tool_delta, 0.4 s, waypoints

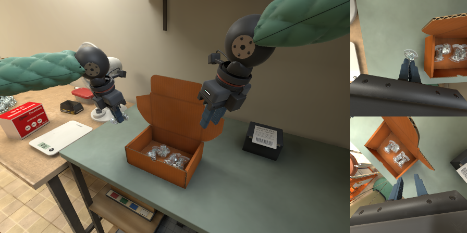R 98 244 379, -18 96 22, 84 4 54, 30. L -191 330 518, 16 97 19, 75 0 -66, 4. Base. Camera 452, 1 52 85, 100 -3 0

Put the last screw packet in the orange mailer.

R517563483514506445500 L534652522506500475497 B500500500
